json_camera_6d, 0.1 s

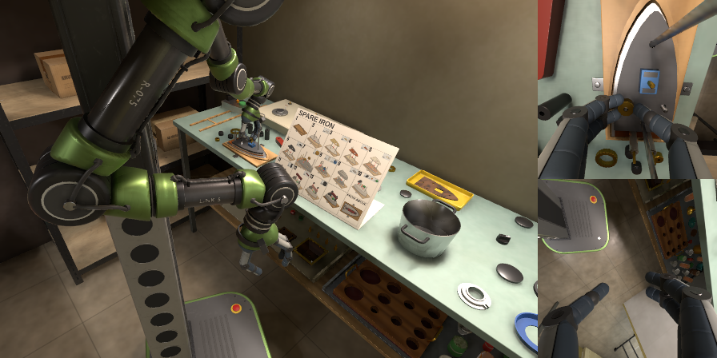R 4 205 782, 25 72 65, 90 -41 11, 49, tips 0 -34 146, 12 32 147, -12 32 147. L -84 -190 1486, -4 80 59, -76 36 -54, 13, tips 0 16 145, 12 -13 146, -12 -15 146. Base. Camera 775, 4 -81 -59
{"right": {"position": [0.004, 0.205, 0.782], "rotation": [-0.349, -0.560, 0.752, 0.904, -0.411, 0.113], "gripper": 0.049, "thumb": [0.000, -0.034, 0.146], "index": [0.012, 0.032, 0.147], "middle": [-0.012, 0.032, 0.147]}, "left": {"position": [-0.084, -0.190, 1.486], "rotation": [0.651, 0.469, -0.597, -0.759, 0.365, -0.540], "gripper": 0.013, "thumb": [0.000, 0.016, 0.145], "index": [0.012, -0.013, 0.146], "middle": [-0.012, -0.015, 0.146]}, "base": [0.000, 0.000, 0.000]}

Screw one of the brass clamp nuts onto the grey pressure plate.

{"right": {"position": [0.003, 0.205, 0.782], "rotation": [-0.349, -0.560, 0.752, 0.904, -0.412, 0.112], "gripper": 0.050, "thumb": [0.000, -0.034, 0.146], "index": [0.012, 0.033, 0.147], "middle": [-0.012, 0.033, 0.147]}, "left": {"position": [-0.084, -0.191, 1.487], "rotation": [0.376, 0.557, -0.741, -0.926, 0.198, -0.322], "gripper": 0.000, "thumb": [0.000, 0.006, 0.140], "index": [0.012, -0.004, 0.143], "middle": [-0.012, -0.007, 0.143]}, "base": [0.000, 0.000, 0.000]}
